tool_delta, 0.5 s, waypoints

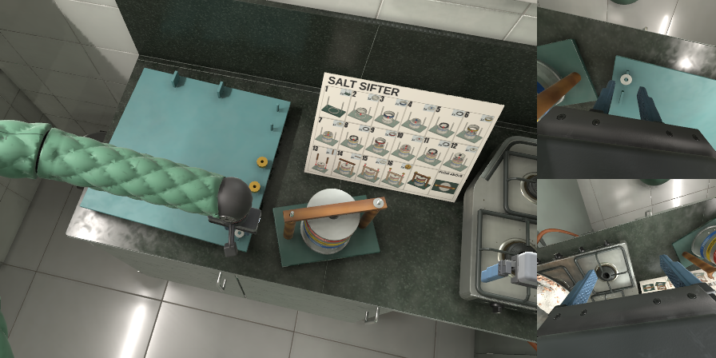R 465 784 109, 0 100 0, -97 0 24, 110. L -75 984 271, 0 100 0, -97 0 26, 40. Camera 1088, 0 93 38, 100 0 0

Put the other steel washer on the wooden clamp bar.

R500500499 L500499542500500501500
